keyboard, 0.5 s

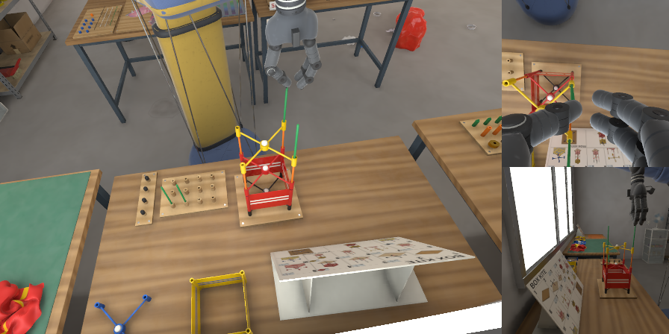R 79 421 588, 9 99 6, 99 -9 12, 10, tips 0 -15 175, 15 17 178, -15 17 178. Base. Camera 869, -5 80 60, 100 7 0

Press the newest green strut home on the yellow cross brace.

> r2 z10 thumb 0 -3 1
